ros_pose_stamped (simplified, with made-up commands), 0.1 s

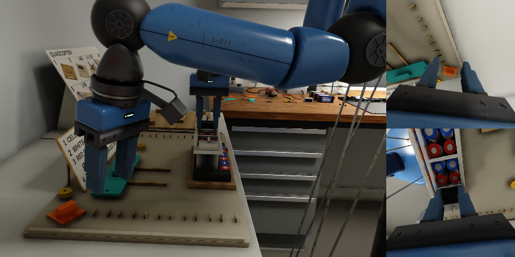R 409 -66 105, 0 0 -100, 100 0 0, 31. L 561 271 108, 15 -9 -98, 51 86 0, 45. Base. Camera 430 685 312, 2 -96 -29, -100 -3 3
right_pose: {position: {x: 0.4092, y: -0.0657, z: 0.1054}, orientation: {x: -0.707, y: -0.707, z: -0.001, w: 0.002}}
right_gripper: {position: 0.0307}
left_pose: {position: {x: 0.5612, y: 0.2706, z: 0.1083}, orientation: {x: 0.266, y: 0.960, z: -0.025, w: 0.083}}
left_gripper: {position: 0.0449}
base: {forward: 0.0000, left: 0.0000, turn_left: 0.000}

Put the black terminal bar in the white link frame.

right_pose: {position: {x: 0.4093, y: -0.0657, z: 0.1053}, orientation: {x: -0.707, y: -0.707, z: -0.001, w: 0.001}}
right_gripper: {position: 0.0457}
left_pose: {position: {x: 0.5613, y: 0.2706, z: 0.1083}, orientation: {x: 0.266, y: 0.960, z: -0.025, w: 0.083}}
